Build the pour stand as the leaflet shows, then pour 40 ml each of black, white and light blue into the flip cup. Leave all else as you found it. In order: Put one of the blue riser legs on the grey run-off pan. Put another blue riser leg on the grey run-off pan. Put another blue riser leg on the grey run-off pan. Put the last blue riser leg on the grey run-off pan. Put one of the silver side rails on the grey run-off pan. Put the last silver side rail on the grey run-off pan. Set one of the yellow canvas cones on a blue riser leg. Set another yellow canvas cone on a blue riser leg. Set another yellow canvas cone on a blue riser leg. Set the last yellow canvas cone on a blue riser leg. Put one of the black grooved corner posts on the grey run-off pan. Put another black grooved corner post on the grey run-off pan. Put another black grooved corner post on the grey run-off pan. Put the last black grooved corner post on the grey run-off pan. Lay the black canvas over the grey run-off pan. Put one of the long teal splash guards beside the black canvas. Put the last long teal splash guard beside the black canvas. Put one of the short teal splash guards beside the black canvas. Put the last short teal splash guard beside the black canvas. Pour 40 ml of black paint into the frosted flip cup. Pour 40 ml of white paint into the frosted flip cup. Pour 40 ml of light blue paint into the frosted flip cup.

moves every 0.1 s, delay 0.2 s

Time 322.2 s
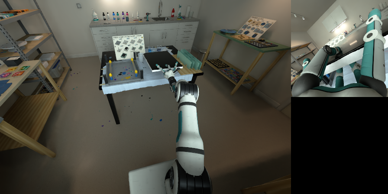C544 R549633494478471593493596528004t500492646i600466640m505509648r494509647l401466640e552592353

B515546501
B517552500
B519558501
B520563501
B521566501
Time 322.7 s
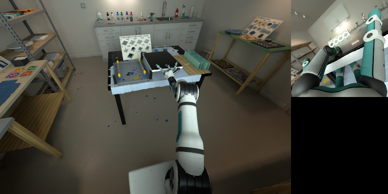C544 R549633494478471593493596528003t500492646i600466640m505509648r494509647l401466640e555592353

B521567501
Rt499522483m486473478 B521567501
B521567501
B521565501
B520561501
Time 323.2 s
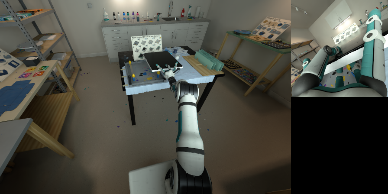C544 R549633494478471593493596528003t500492646i600466640m505509648r494509647l401466640e556592353

B518557501
B516551501
Rt499522484m486473477 B514545501
B512537500
B509529500
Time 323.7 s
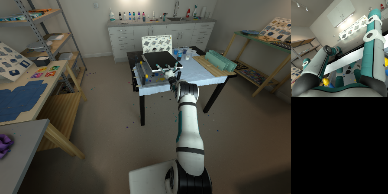C544 R550632494478471593493596528003t500492646i600466640m505509648r494509647l401466640e555592353

B507520500
B504510500
hold
hold
Rt499522485m487472477
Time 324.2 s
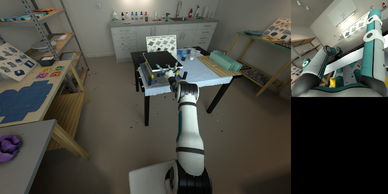C544 R550633494478471593493596528003t500492646i600466640m505509647r494509647l401466640e553592353

hold
hold
R500498499
hold
hold
hold
